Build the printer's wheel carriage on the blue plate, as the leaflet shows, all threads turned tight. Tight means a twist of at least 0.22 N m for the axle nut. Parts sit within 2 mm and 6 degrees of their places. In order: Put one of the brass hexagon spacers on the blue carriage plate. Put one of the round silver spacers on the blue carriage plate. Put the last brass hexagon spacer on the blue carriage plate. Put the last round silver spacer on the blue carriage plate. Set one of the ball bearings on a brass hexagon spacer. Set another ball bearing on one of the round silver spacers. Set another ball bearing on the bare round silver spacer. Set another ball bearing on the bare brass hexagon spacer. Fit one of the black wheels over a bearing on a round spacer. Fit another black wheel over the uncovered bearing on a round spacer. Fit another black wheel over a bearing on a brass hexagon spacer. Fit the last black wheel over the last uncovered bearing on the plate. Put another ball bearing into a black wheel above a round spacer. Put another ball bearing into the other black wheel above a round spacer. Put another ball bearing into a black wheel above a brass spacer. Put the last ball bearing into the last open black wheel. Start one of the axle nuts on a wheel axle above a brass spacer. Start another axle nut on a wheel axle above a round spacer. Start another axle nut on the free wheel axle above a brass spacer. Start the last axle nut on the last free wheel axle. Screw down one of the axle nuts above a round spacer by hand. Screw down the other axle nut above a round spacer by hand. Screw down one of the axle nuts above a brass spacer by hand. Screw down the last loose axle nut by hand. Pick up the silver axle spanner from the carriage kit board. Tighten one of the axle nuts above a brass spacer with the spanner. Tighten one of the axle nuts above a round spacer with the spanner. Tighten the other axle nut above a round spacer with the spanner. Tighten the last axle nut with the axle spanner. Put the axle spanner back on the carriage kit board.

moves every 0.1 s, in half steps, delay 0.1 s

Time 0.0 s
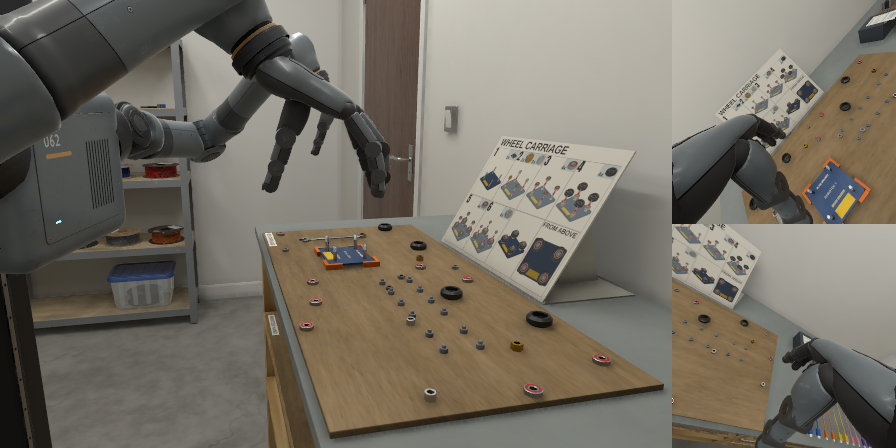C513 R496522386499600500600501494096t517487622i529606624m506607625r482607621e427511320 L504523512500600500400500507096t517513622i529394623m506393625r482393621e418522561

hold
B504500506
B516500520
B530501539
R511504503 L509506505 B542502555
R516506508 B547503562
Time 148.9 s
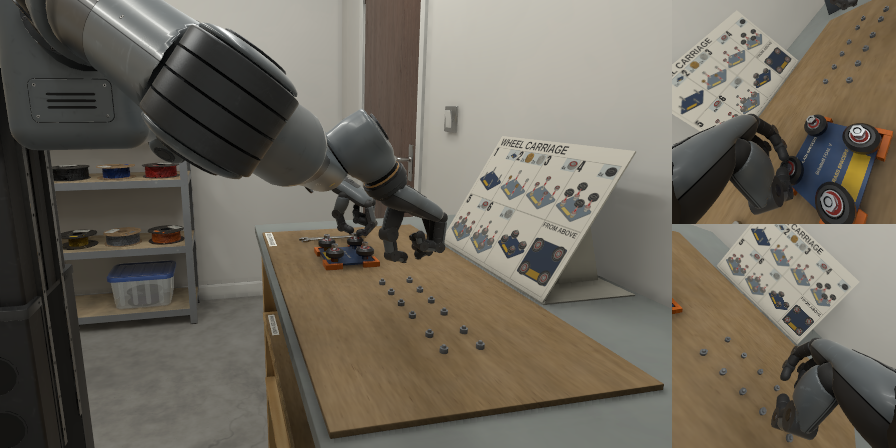C513 R529562437499600499593501538008t517529608i525564609m506543575r487540566e478500343 L512572524500600502411499546000t516467607i525443609m506456566r487459558e407514558

L503502499500608500500m500499498r500499499
L503502499500610500500e589488495
L504502497498612499500
L502500496497614501500
L502500496499614502500i499509495r500499499
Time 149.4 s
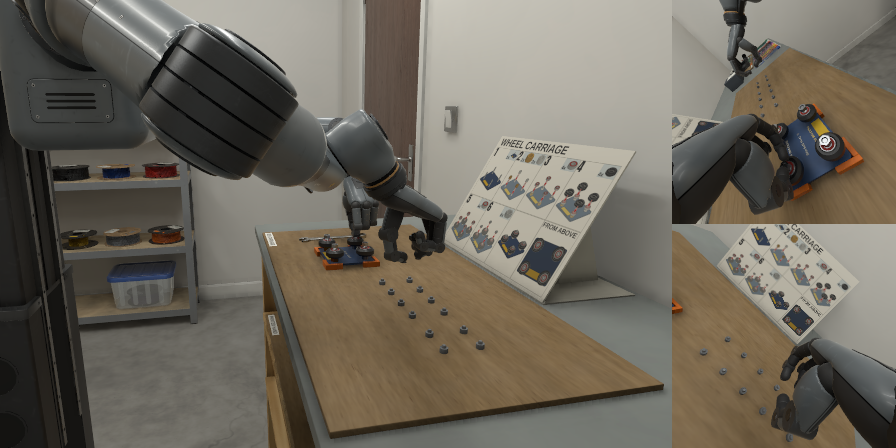C513 R529562437499600498593501538008t517529608i525564609m506543575r487540566e478500343 L512572523501600501481499598001t516467607i525443609m506455564r487458557e425509559

L502500496499586502500t502496499i500504498
L502500496500542500500t500501500i500500501r500501500
L501500498500484500500i500499500r500501501
L500502500500428500500t499502500i500498500
L501502503500396500500t499503500i500497500
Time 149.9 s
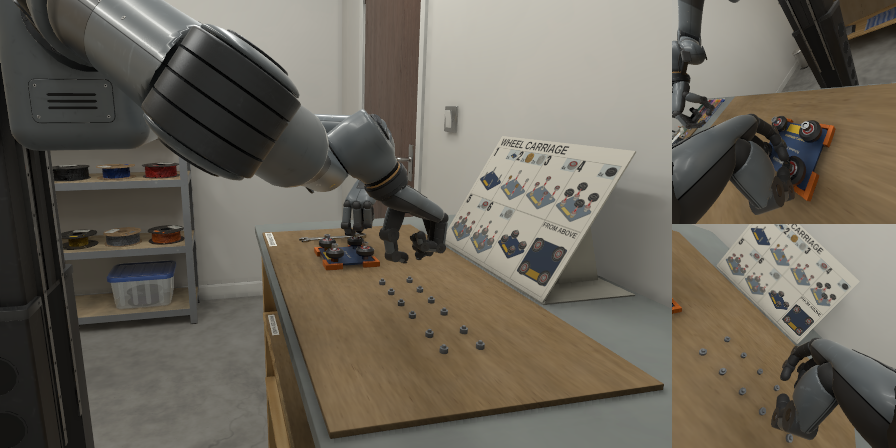C513 R530562437499600499593502538008t517529608i525564609m506543575r487540566e478500343 L513572522501600500526500597002t516468607i525443609m506455564r487458557e434509556

L500500504500388500500t500503500i500497500
L500500504500388500500
L500500504501390498500t501500500i500497500m500501504r500501503
L499498502501392498500t501499500m500500506r500501505
L498498499499396497500m500500506r500502506
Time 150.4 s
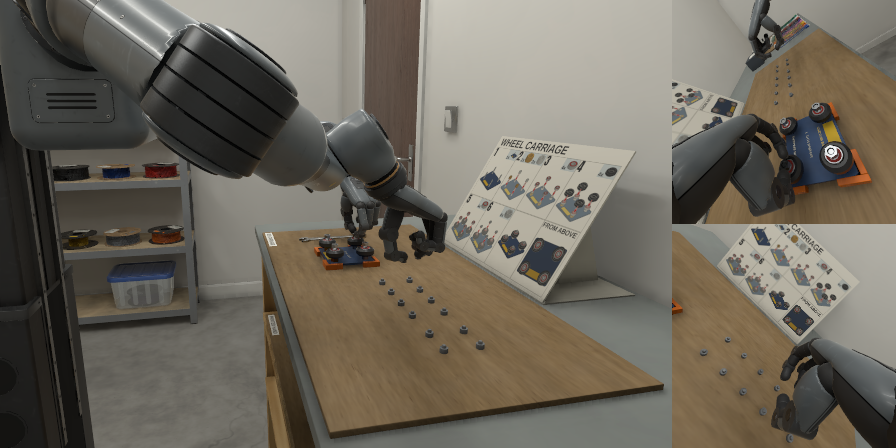C513 R529562437499600498593502538008t517529608i525564609m506543575r487540566e478500343 L513573524499600501439498579007t516471607i525440609m506455565r487458558e415510561

L498498499499396497500m500500506r500501505e439570449
L500498500499392497500m500501505r500500504
L499498502501388498500r500500503
L497498501503386499500m500500502
L498500499503386499500t501496500i500505499
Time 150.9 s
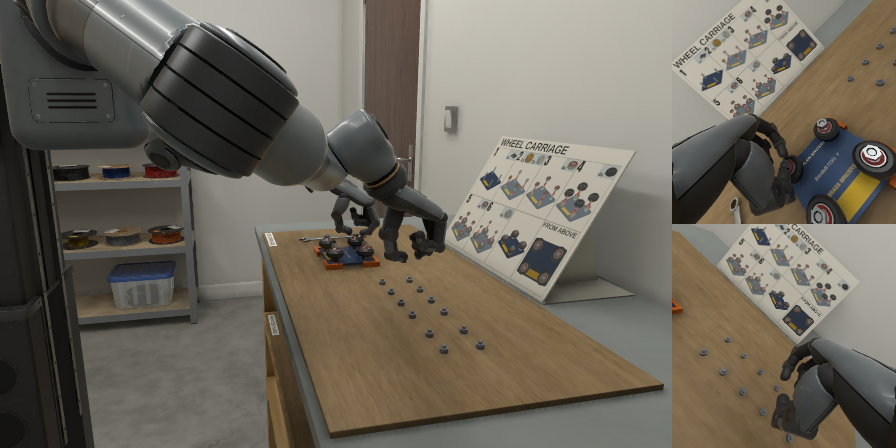C513 R529562437499600498593502538008t517529608i525564609m506543575r487540566e478500343 L512572525499600499402499482006t517470607i525438609m506456574r487460566e401532541

L498500499503386499500t501495500
L498498499503404499500i499505500
L499498497502446501500t500502500
Lt501499499i500502499e515504490
L498502499502498501500t501496497i500506496m500500497r500500497
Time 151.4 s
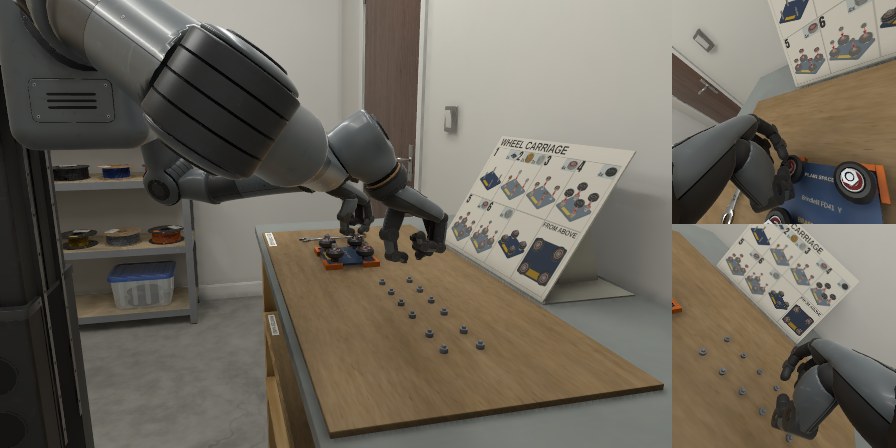C513 R530562437499600499593502538008t517529608i525564609m506543575r487540566e478500343 L512572524500600500441500419002t517467608i525442610m506456574r487460566e409541523

Lt501492496i499508494
Li499508495m500500497r500500497
Lt501491497i499509495m500500497r500500497
Lm500500497r500500497
Lm500500497r500500497
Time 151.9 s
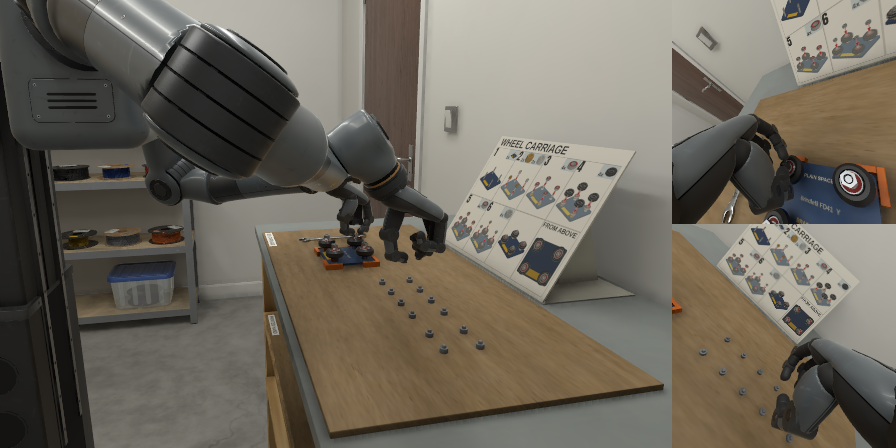C513 R530562437499600498593502538008t517529608i525564609m506543575r487540566e478500343 L511572524500600500441500419000t516466607i525442609m506456570r487460562e409541524

Lt503492497m500500497r500500497
hold
L499500502500532500500m500500497r500499498
L499502502500578500500
L499502502500606500500m500500497r500499498e451448596
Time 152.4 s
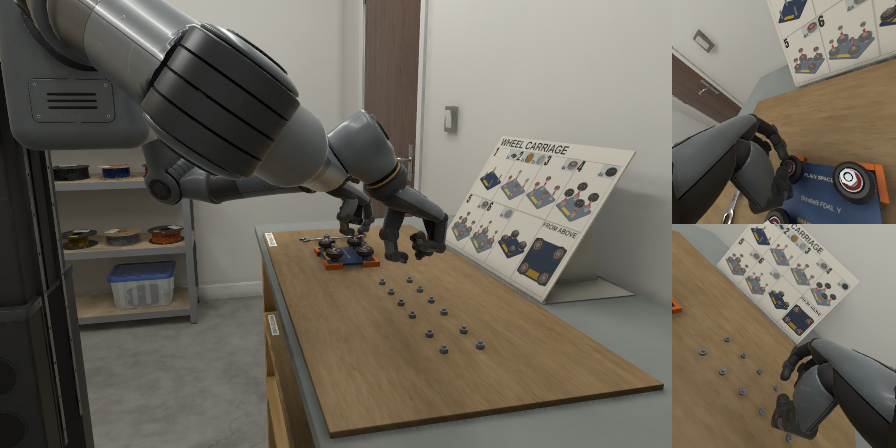C513 R530562437499600499593502538008t517529608i525564609m506543575r487540566e478500343 L512572524500600500434500425000t516466607i525443609m506456567r487460559e408540526

L501502503500614500500
L502502501500614500500
L503502499498612499500t503492496m500499499r500498499
L503502499498610499500
L503502499500606500500
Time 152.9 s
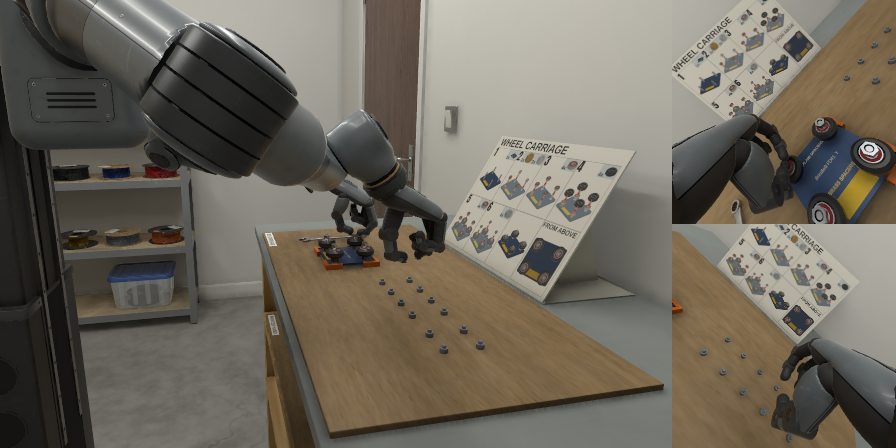C513 R529562437499600498593501538008t517529608i525564609m506543575r487540566e478500343 L512572524500600501401500516000t516466607i525443609m506456564r487458557e402522552

L502502501500604500500e567430545
L502502501499602502500
L503502499497604501500
L502500496498610499500
L502500496498614499500
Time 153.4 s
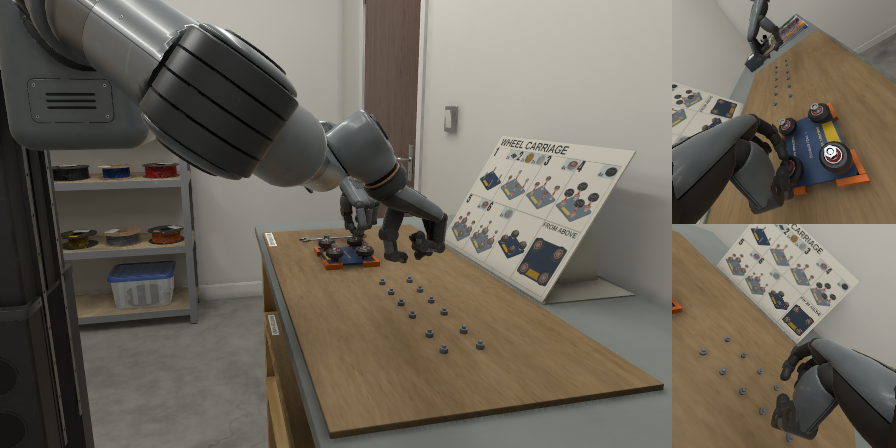C513 R529562437499600499593501538008t517529608i525564609m506543575r487540566e478500343 L512572523500600501457499590001t516466607i525443609m506455563r486457556e419506562

L500500496499616502500
L501500494499598502500t502495498i500505498
L501500494500556500500t500499500i500501500
L500500496500502500500t500501500i500499500
L498502499502444501500t499502500i500498500
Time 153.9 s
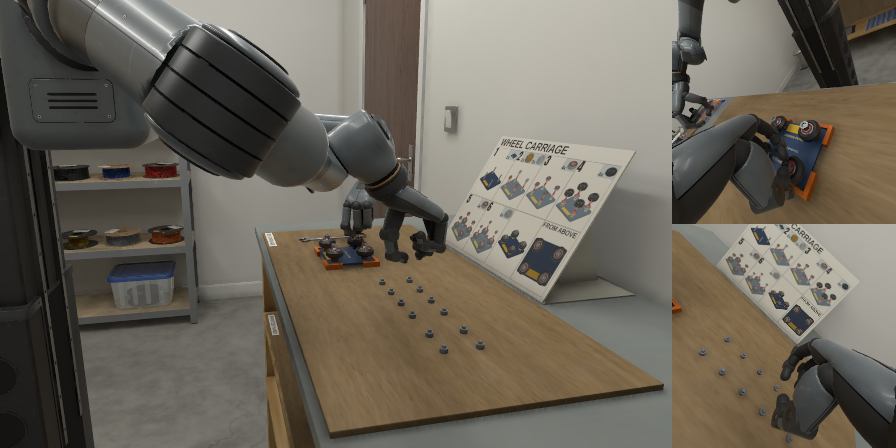C513 R530562437499600498593502538008t517529608i525564609m506543575r487540566e478500343 L513572522501600500540500592001t517467607i525443609m506455563r486457556e439507555

L499502502502404501500t499502500i500497500
L500500504500388500500t500502500i500497500
L500498504498386499500
L500500504501388498500i500498500m500500501
L499500502501392498500t501500500m500501505r500501505e412522499
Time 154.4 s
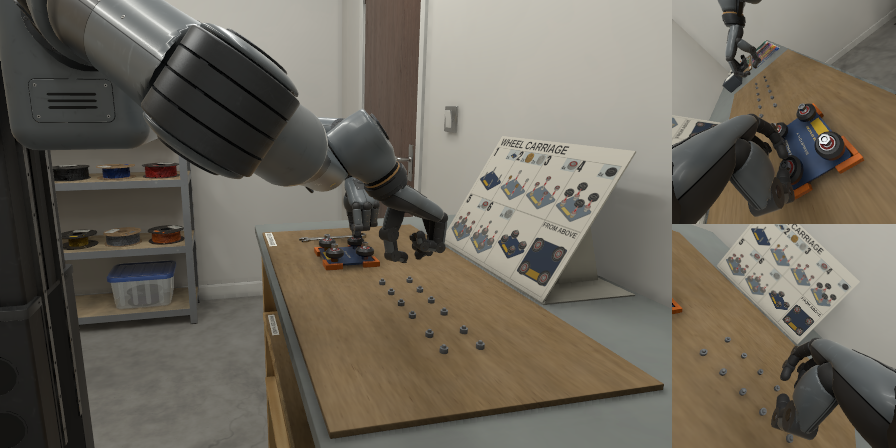C513 R529562437499600498593502538008t517529608i525564609m506543575r487540566e478500343 L513573524500600501453499589006t516470607i525440609m506455563r486457556e417507562

L500498500499394497500m500500506e418550475
L500496500499396497500m500500506r500501505
L500496500499394497500m500500506r500501505e444588430
L499500502501388498500m500501505r500501505
L499500502503386499500m500501504r500501504
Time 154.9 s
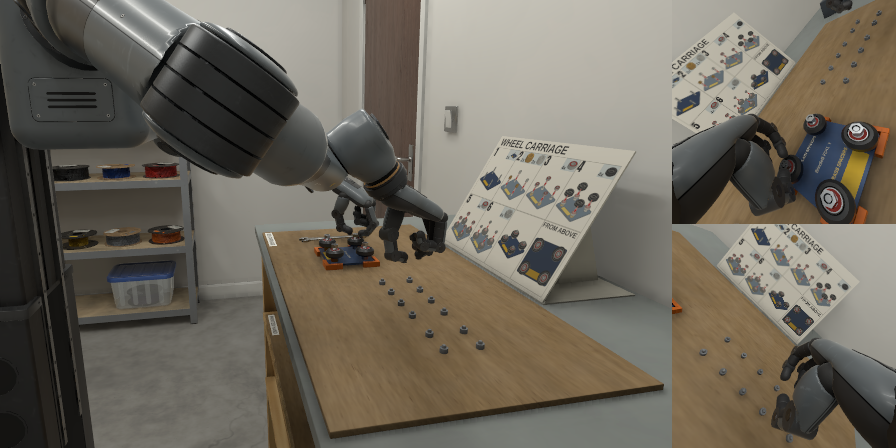C513 R529562437499600498593502538008t517529608i525564609m506543575r487540566e478500343 L512573524499600500402499521006t517469607i525439609m506455570r487458562e403520553

L497498501503384499500t501497500i500502500r500501503
L497498501503384499500t500495500i499505500
L498498499503392499500m500500501e550548406
L499498497503432499500t500497500i500505500
Lt501500499i500501499r500500499
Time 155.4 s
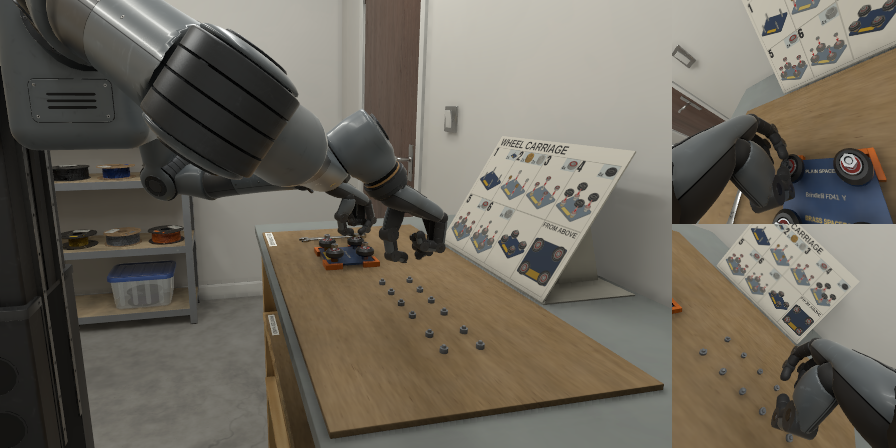C513 R529562437499600498593502538008t517529608i525564609m506543575r487540566e478500343 L511572524500600499432499427001t517466607i525442609m506457574r487460567e407540526

L498502499502496501500t502498498i500503497m500500498r500500498
L497502501m500500497r500500497
Lt501495499i500506498r500500497
Lt500494499m500500497r500500497
L500500500500506500500t500494498i499507497m500500497r500500497
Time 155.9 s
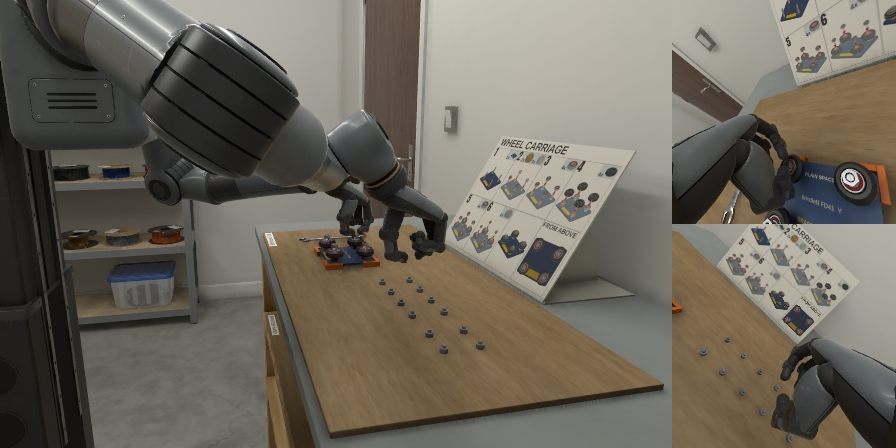C513 R529562437499600498593502538008t517529608i525564609m506543575r487540566e478500343 L511572524500600500440500420001t518466607i525442608m506456572r487460564e409541524

L502502501500546500500t501493497m500500497r500500497
L502502501500588500500i499507496m500500497r500500497
L502502501500610500500t503492497i499508496m500500497e457444599
L503502499500614500500m500500497r500499498
L503502499500614500500t503491496i499509495m500500497r500499498
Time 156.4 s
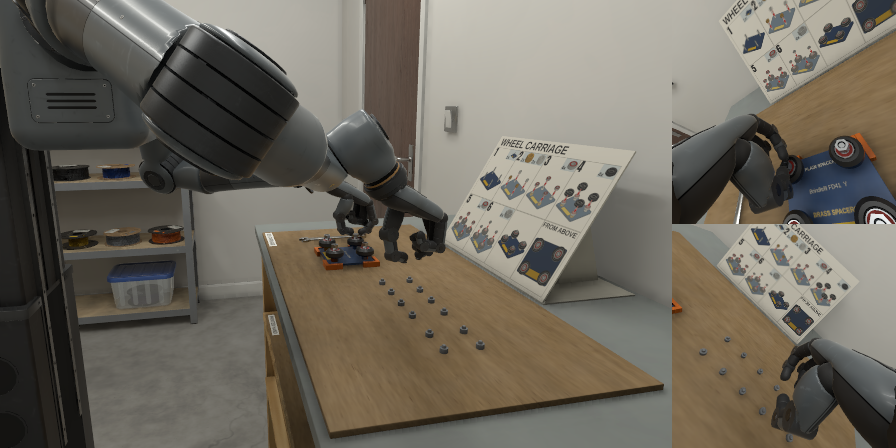C513 R529562437499600499593501538008t517529608i525564609m506543575r487540566e478500343 L512572524500600501404500471000t516466607i525443609m506456567r487460560e401530542

L504502497498614499500
L502502496498610499500
L503504499499604502500m500499498r500499499e560414561
R501500498 L503504499499602502500
L504502497498602499500
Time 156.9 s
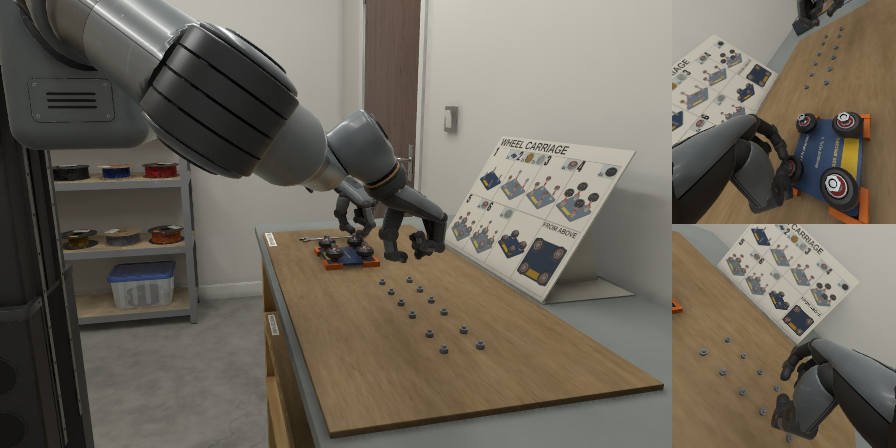C513 R529562437499600498593501538008t517529608i525564609m506543575r487540566e478500343 L513572524500600501419499558000t516466607i525443609m506456565r487459558e409510561

R502500501 L502502496498606499500
L502502496498610499500i499508496r500499499
L502500496497586501500t502496498i500504498
L502500496499542502500t500501500i500501500r500501500
L502502496500484500500i500499500r500501501
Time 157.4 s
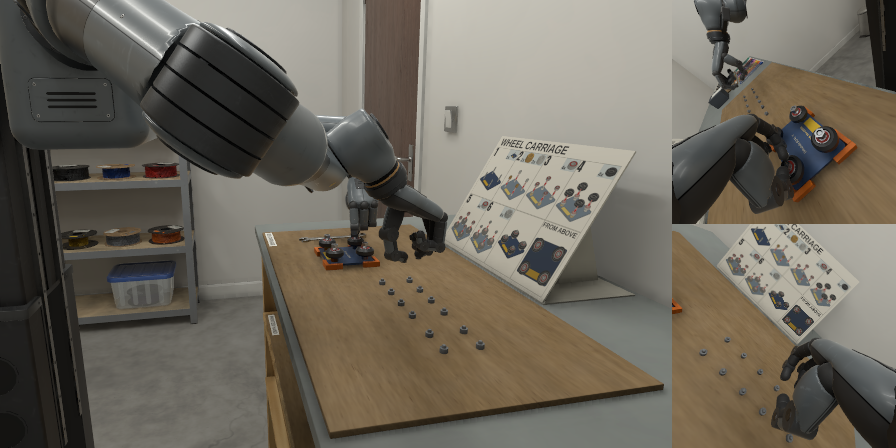C513 R530562437499600498593502538008t517529608i525564609m506543575r487540566e478500343 L513572523501600500499500600001t517466607i525443609m506455563r486457556e431507559

R498500499 L500502500500428500500t499502500i500498500
L498502504500398500500t499502500i500496500
L496500503500392500500t500502500e410510511
L499498502501392498500t500502500e413538490
L500498500499394497500t501500500i500498500m500501504r500501503
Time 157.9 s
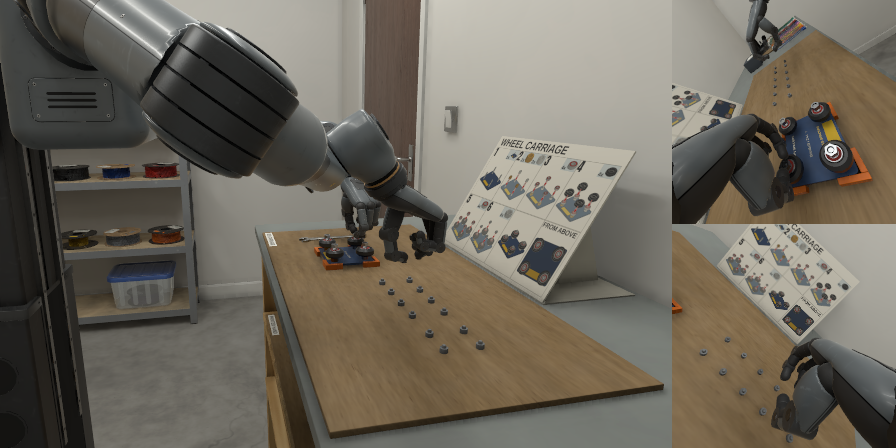C513 R529562437499600498593502538008t517529608i525564609m506543575r487540566e478500343 L513573524500600501441499581005t516469607i525440609m506455563r487458557e416507562

L500498500499394497500m500500506r500501505e433574447
L498498499501390498500m500500506r500502506
L497498501501388498500t501495500i500505500m500500508r500501507
L499498502501386498500i500505500
L499498502503402499500
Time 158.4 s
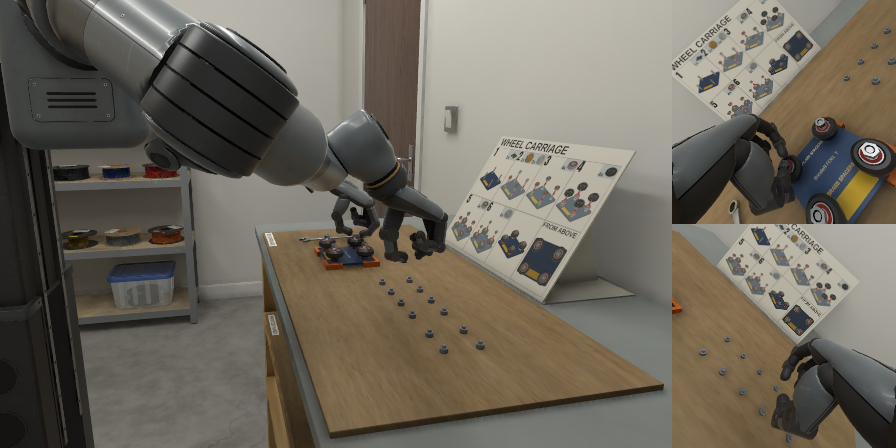C513 R529562437499600498593502538008t517529608i525564609m506543575r487540566e478500343 L512573524499600500400499495004t517468607i525439609m506456571r487460564e401527546

L499500497503444499500t501501500i500501500
Lt501498499i500503498m500500499r500500499
Lt501498498i500503498m500500497r500500497
Lt501496498i500504498
L499500502t500495498i499505498m500500497r500500497
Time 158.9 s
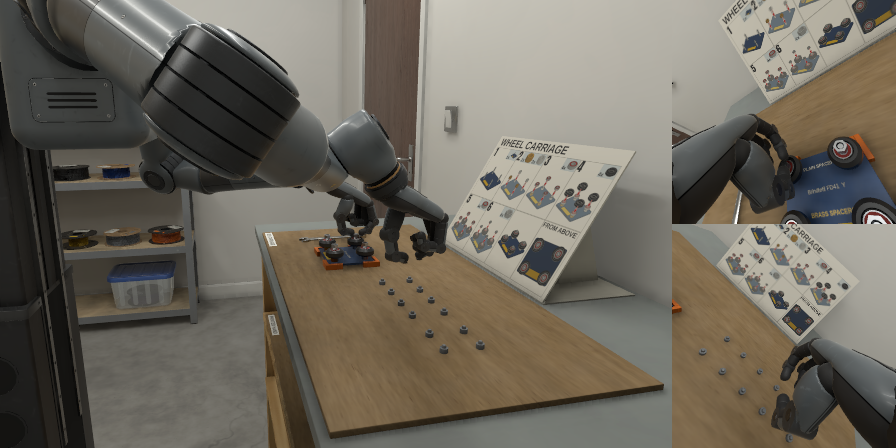C513 R530562437499600498593502538008t517529608i525564609m506543575r487540566e478500343 L512573524500600500413500452001t518466607i525442609m506456573r487460565e403536533

Lm500500497r500500497
L499500502500518500500t500494498i499506497m500500497r500500497
L501500503500560500500t501493497i499507496m500500497r500500497
L501502503500596500500t501492497m500500497r500499498
L504502502500612500500
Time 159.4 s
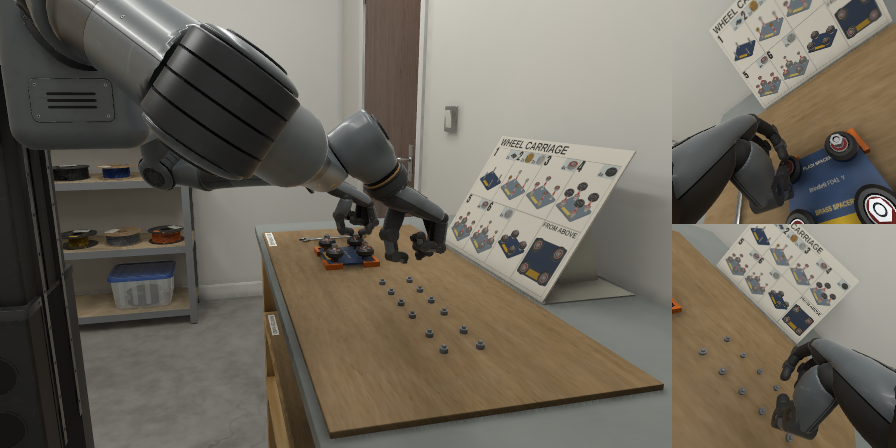C513 R530562436499600499593501538008t517529608i525564609m506543575r487540566e478500343 L512573524500600501405500469000t517466607i525443609m506456569r487460561e401533538

L504502502500612500500t502491496i499509495m500500497r500499498
L504502500498608499500
L504502500499604502500e566420555
L504502500500602500500m500499498r500499498
L504502500498604499500
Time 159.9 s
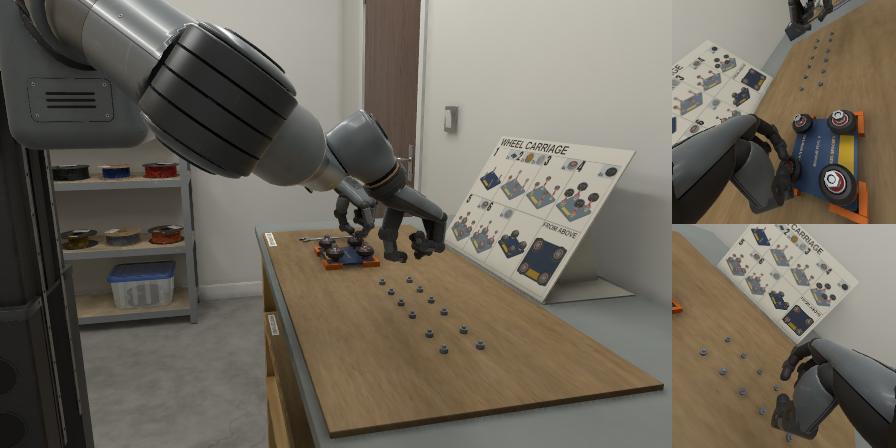C513 R529562437499600498593501538008t517529608i525564609m506543575r487540566e478500343 L512573524500600502423499563000t517466607i525443609m506456565r487459558e410510561

L505500498497606501500
L505500496497610501500
L505500496498614499500
L504500493500610500500t501493497i499507496
L505500491500574500500t501497499i500503499
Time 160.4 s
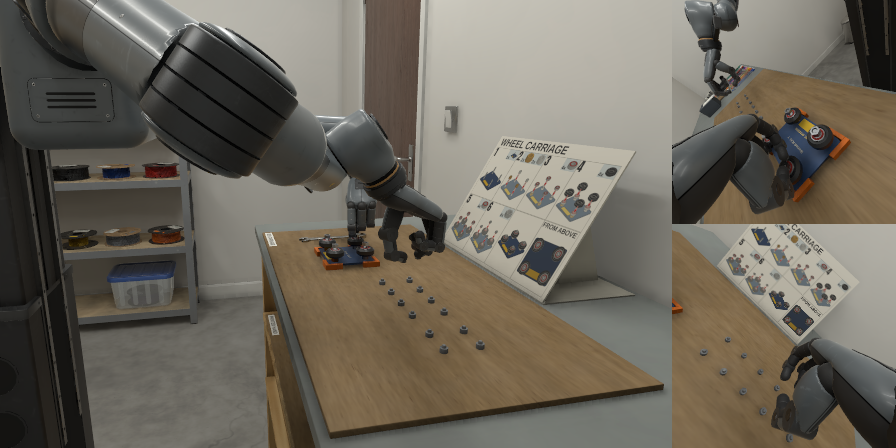C513 R529562437499600498593501538008t517529608i525564609m506543575r487540566e478500343 L512573523501600500511500599001t517466607i525443609m506455563r487458557e433507558

R501500498 L505500491499526502500t500501500i500499500
L503500495500466500500
L500502500500416500500t499502500i500497500
L497500505500392500500t500502500i501497500
L497498505500388500500t500502500
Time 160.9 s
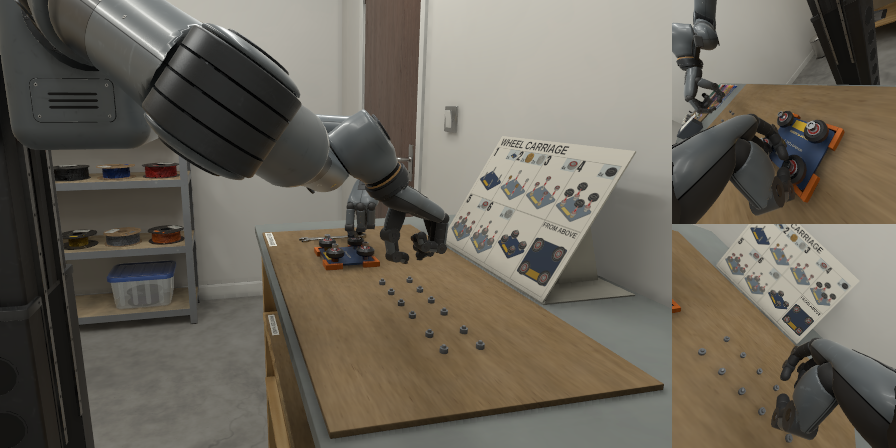C513 R530562437499600499593502537008t517529608i525564609m506543575r487540566e478500342 L513573522501600501503499600004t516468607i525441609m506455563r487458557e429508559

L500500504500388500500
L502500501498390499500t501500500i500498500m500501504r500501504e410514507
L500498500499394497500m500500506r500501505e414538486
L498498499499396497500m500500506r500501505
L498498499499394497500m500500506r500501505e436578441
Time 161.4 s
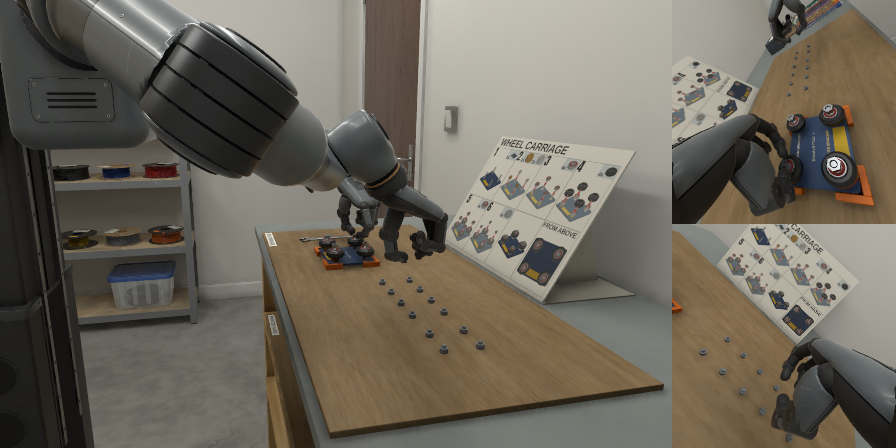C513 R530562437499600499593502538008t517529608i525564609m506543575r487540566e478500342 L513573524499600501417499556006t517469607i525438609m506456568r487459561e407514558

L499498502501390498500m500500505r500501505
L499498502503386499500m500501504
L498498499503386499500m500500503
L498500499503386499500t500495500i500505500r500500501
L498500499503386499500m500500501
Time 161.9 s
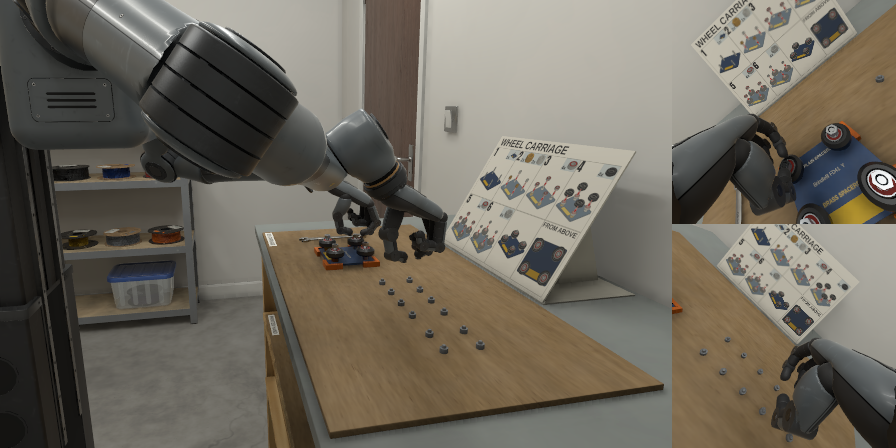C513 R529562437499600498593502538008t517529608i525564609m506543575r487540566e478500343 L512573524499600500405499469006t518469607i525438609m506456574r487460566e402533539

L496498498503414499500
L499498497503458499500t500502500i499505500
Lt501500499i500503498
Lt501497498i500505497m500500497r500500498
Lr500500497
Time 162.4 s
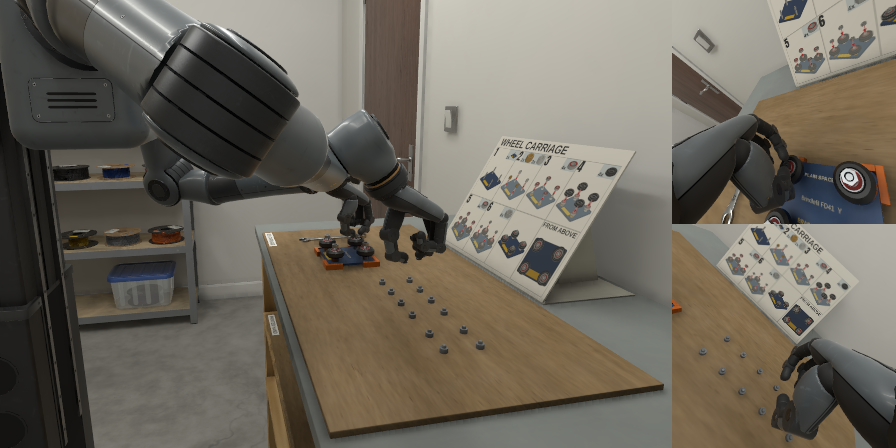C513 R530562437499600498593502538008t517529608i525564609m506543575r487540566e478500343 L512573524500600500439500421002t517468607i525443609m506456575r487460567e409541522

L498500499t501493498i500506497m500500497
R500500500 Lm500500497r500500497
L500500500500530500500t501493497i499507496m500500497r500500497e483488532
L502502501500574500500t501492497i499508496m500500497
L501502503500604500500t502492497i499509496m500500497r500500497
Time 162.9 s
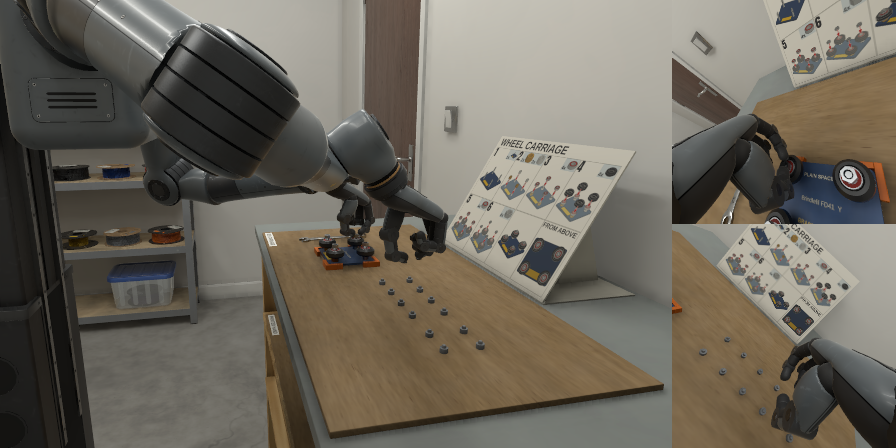C513 R530562437499600499593502538008t517529608i525564609m506543575r487540566e478500343 L512573524500600501433500426001t516466607i525443609m506456570r487460562e408540525

L501502503500612500500t502491496i499509495m500500497
L502502501500614500500
L503502499497612501500t503491496m500500497r500499498
L503502499497610501500
L502502501498606499500
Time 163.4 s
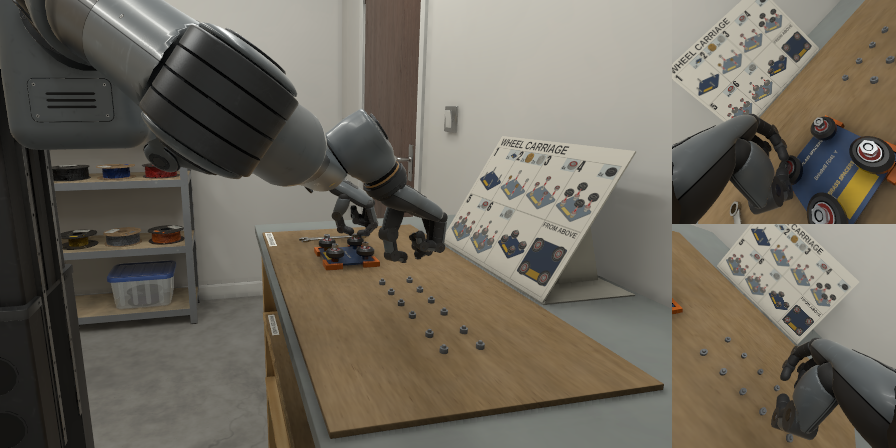C513 R529562437499600499593501538008t517529608i525564609m506543575r487540566e478500343 L512573524500600501401499517000t516466607i525443609m506456566r487460559e402523551

L504502502500604500500m500499498r500499499
L504502500500604500500e577464516
L504502497498608499500
L502502496497612501500r500499499
L503502495499614502500
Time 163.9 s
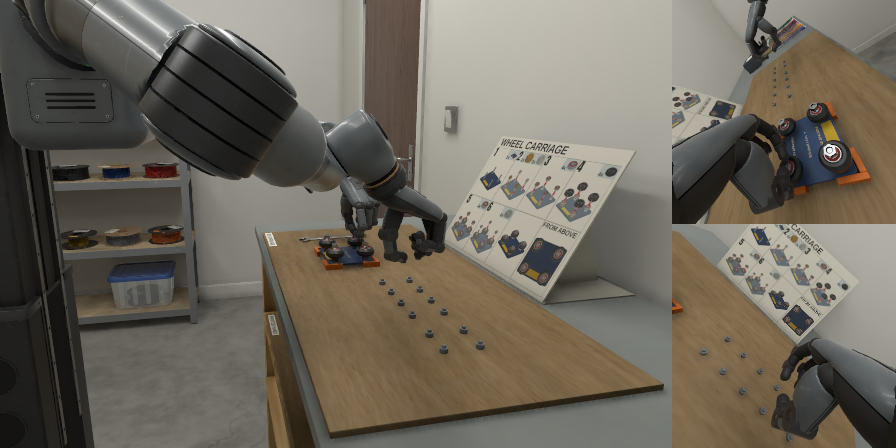C513 R529562437499600499593501538008t517529608i525564609m506543575r487540566e478500343 L513573523501600501459499591001t516467607i525443609m506455563r487458557e420507561

L503502495499614502500
L501500494500598500500t502494498i500505498
R501500498 L502500492500556500500t500499500i500501500
L503502495499504502500t499501500i500499500
L503502499499444502500t499502500i500498500
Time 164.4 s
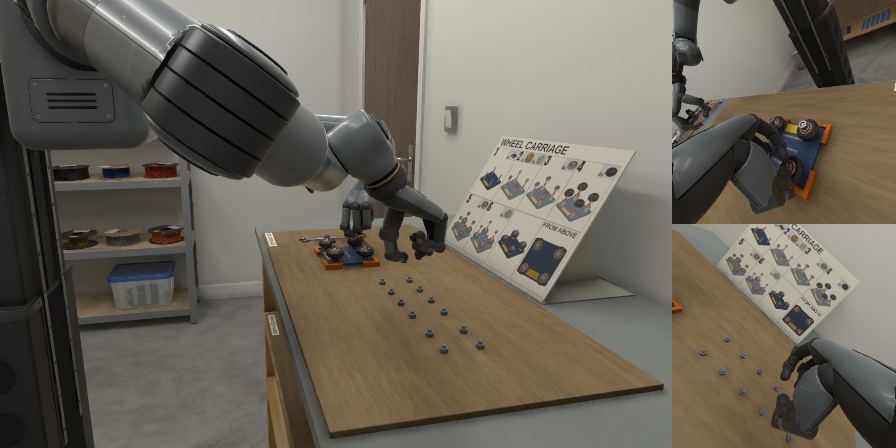C513 R530562437499600498593502538008t517529608i525564609m506543575r487540566e478500343 L513573522501600500542499591001t518467608i525443609m506455563r486457557e441507554

L501502503500404500500t499503500i500497500
L497500505500388500500t500503500i500497500
L497498505500386500500
L500500504501388498500i500498500m500500501r500501501
L502500501501392498500t500499500i500498500m500501505r500501505e415516502
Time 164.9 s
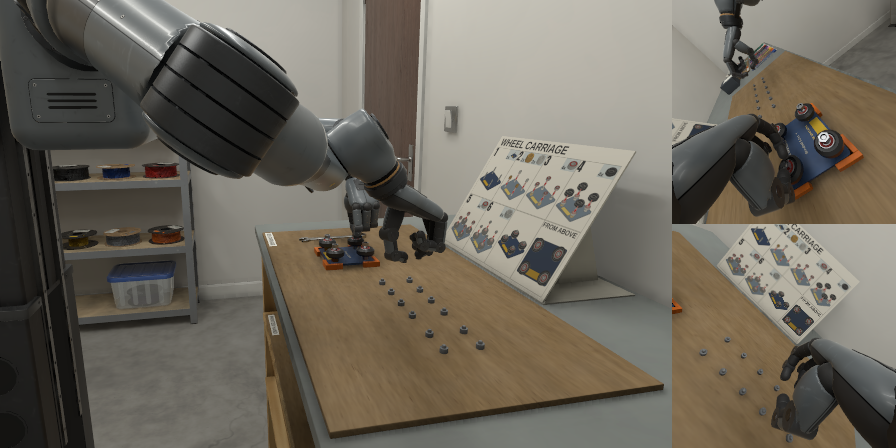C513 R529562437499600498593502538008t517529608i525564609m506543575r487540566e478500343 L513573524500600501456499590006t516470607i525440609m506455563r486457557e417508562

L501498498499396497500m500500506e419546478
L499498497499396497500t501499500m500500506r500501505
L499498502499392497500m500500506r500501505e442586431
L499498502501388498500m500501505r500501505
L499498502501384498500m500501504
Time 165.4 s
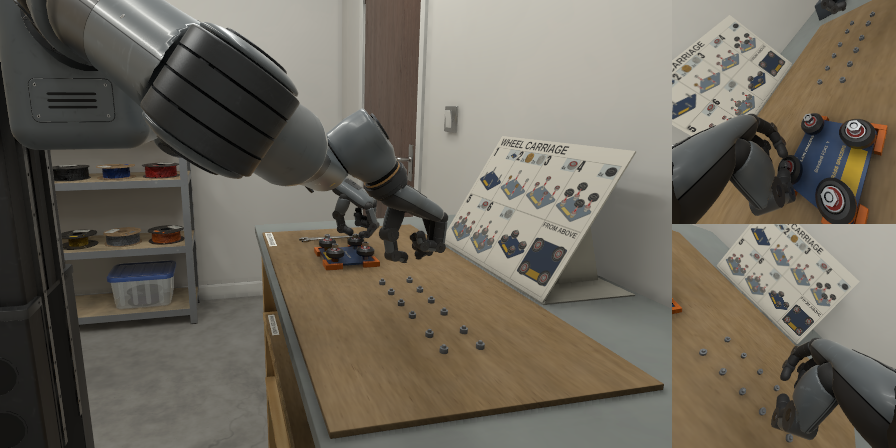C513 R529562437499600498593502538008t517529608i525564609m506543575r487540566e478500343 L513573524499600500403499524006t517469607i525438609m506455571r487459563e403520553

L499498502503384499500t500498500i500503500
L497500501503384499500t500495500i500505500
L496498498503392499500e547548403
L497498496503432499500t500501500i499505500
L501500498503474499500t501500500i500502499
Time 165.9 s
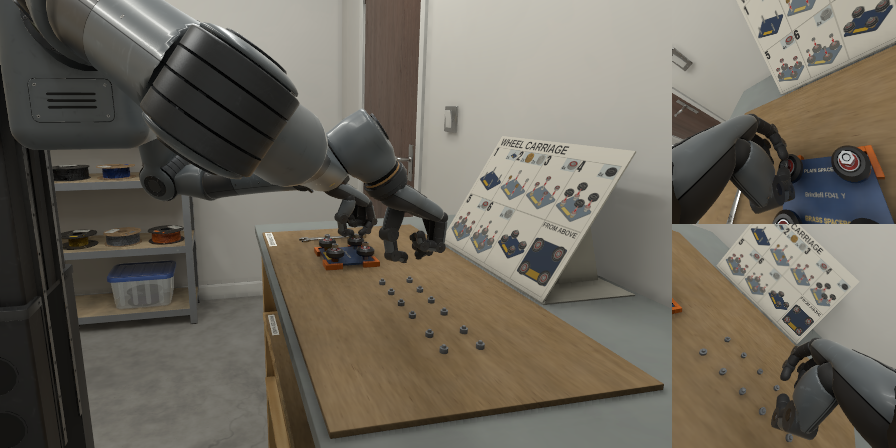C513 R529562437499600498593501538008t517529608i525564609m506543575r487540566e478500343 L512573524500600500434500425001t517466608i525442610m506456574r487459566e408541524

Lt501498498i500504497m500500498r500500498
L497500501t501496498i500504497m500500497r500500497
Lt501494498i500506497
Lm500500497r500500497
L500500500500508500500t501493498i500507497m500500497r500500497
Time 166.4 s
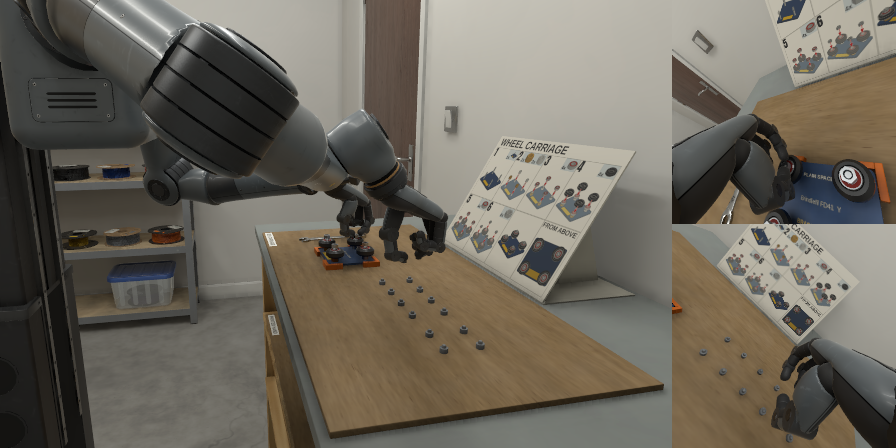C513 R529562437499600498593502538008t517529608i525564609m506543575r487540566e478500343 L512573524500600501438500421001t517467607i525443609m506456572r487459564e409541523

L502500501499546502500t501492497i499508496m500500497
L502502501499588502500m500500497r500500497
L501502503500608500500t502491496i499509495m500500497e457444602
L501502503500614500500t503490496m500500497r500499497
L502502501498614499500m500500497
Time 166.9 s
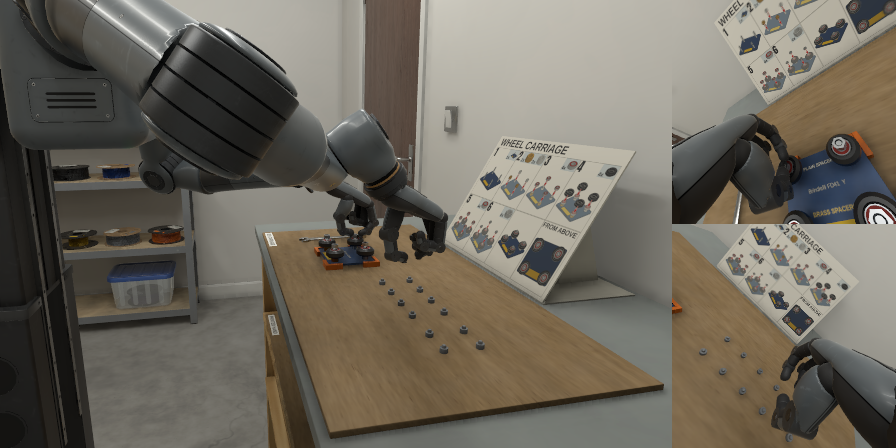C513 R529562437499600499593501538008t517529608i525564609m506543575r487540566e478500343 L512573524499600501403500474000t516467607i525443609m506456567r487459559e401530542

L503502499498612499500r500499498
L504502500498610499500
L504502500500606500500m500499499r500499499e563418561
L504502502500604500500
L504502500499606502500
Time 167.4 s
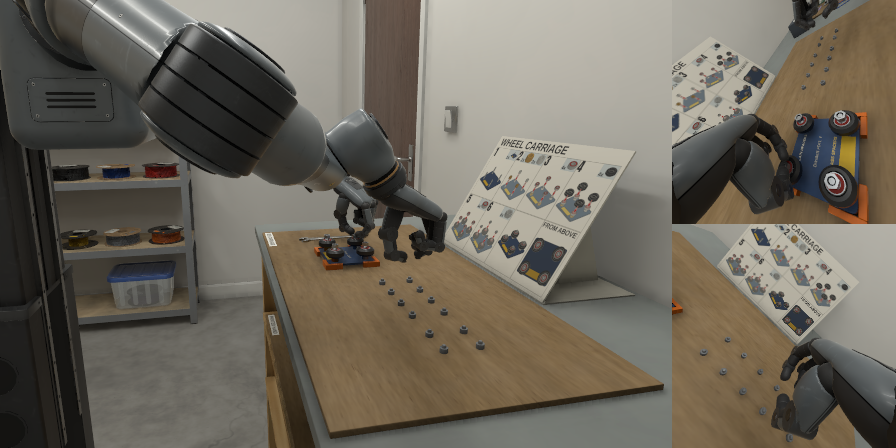C513 R529562437499600498593501538008t517529608i525564609m506543575r487540566e478500343 L512573524500600502421499561000t516467607i525443609m506456564r487458557e409511560

L504502497497610501500
L503502495497612501500
L503502495499614502500
L503502495499614502500t502491496
L502500492500582500500t501496498i500504498
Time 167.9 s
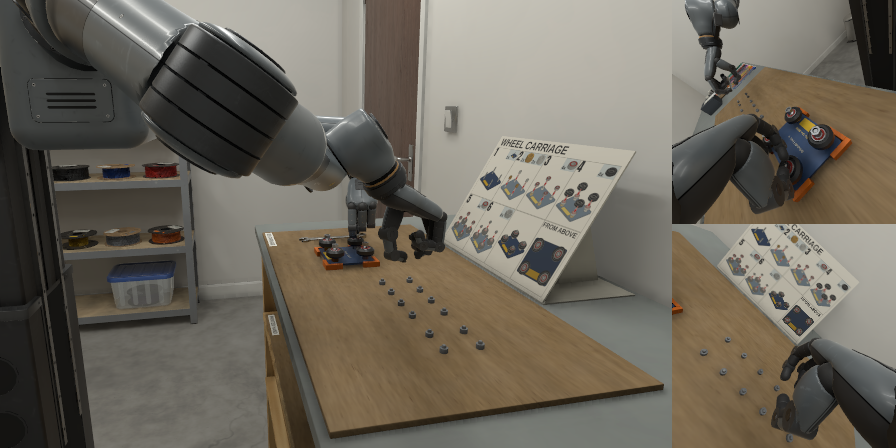C513 R529562437499600498593501538008t517529608i525564609m506543575r487540566e478500343 L512573523501600501519499598001t517466607i525443609m506455564r486457557e437507556

L502500492500536500500t500501500i500499500
L503502495500478500500
L503502499499424502500t499502500i500497500
L497502505499394502500t499502500i500497500
L497500505500388500500t500503500i500497500
